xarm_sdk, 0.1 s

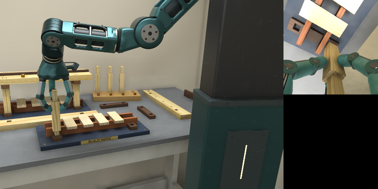R 108 509 127, -6 -1 -100, -96 -26 6, 21, tips 0 -16 151, 18 10 151, -17 10 151. Base. Camera -749 392 425, 94 -18 -28, -18 -98 5
arm.set_servo_cartesian([107.8, 508.6, 127.1, 176.6, 0.0, -74.7])
arm.set_gripper_position(120)
arm.move_thumb(0.0, -15.5, 151.0)
arm.move_index(17.8, 10.3, 151.4)
arm.move_middle(-17.4, 10.0, 151.1)
base.move(0.0, 0.0, 0.0)

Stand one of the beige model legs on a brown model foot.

arm.set_servo_cartesian([108.3, 507.7, 123.8, 176.6, 0.0, -74.7])
arm.set_gripper_position(31)
arm.move_thumb(0.0, -14.4, 150.6)
arm.move_index(1.8, 7.3, 144.4)
arm.move_middle(-1.4, 7.5, 144.5)
base.move(-0.1, 0.0, 0.0)
